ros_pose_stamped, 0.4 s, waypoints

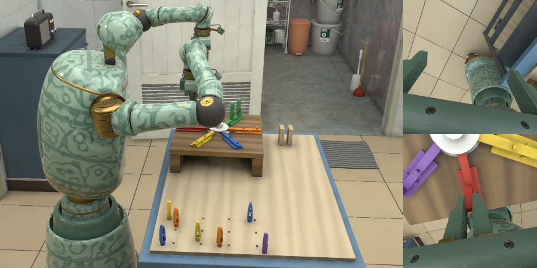R 409 -93 180, 0 0 -100, -30 -95 0, 9. L 526 298 216, -1 0 -100, 0 -100 0, 110. Base. Camera 99 -1628 864, 19 87 -44, 98 -21 1
right_pose: {position: {x: 0.4091, y: -0.0930, z: 0.1795}, orientation: {x: 0.989, y: -0.151, z: 0.001, w: 0.002}}
right_gripper: {position: 0.0091}
left_pose: {position: {x: 0.5256, y: 0.2980, z: 0.2164}, orientation: {x: -1.000, y: -0.001, z: 0.004, w: 0.001}}
left_gripper: {position: 0.1100}
base: {forward: 0.0000, left: 0.0000, turn_left: 0.000}

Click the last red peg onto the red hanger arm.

right_pose: {position: {x: 0.4085, y: -0.0930, z: 0.1734}, orientation: {x: 0.989, y: -0.147, z: 0.001, w: 0.002}}
right_gripper: {position: 0.0001}
left_pose: {position: {x: 0.5253, y: 0.2980, z: 0.2164}, orientation: {x: -1.000, y: -0.001, z: 0.004, w: 0.001}}
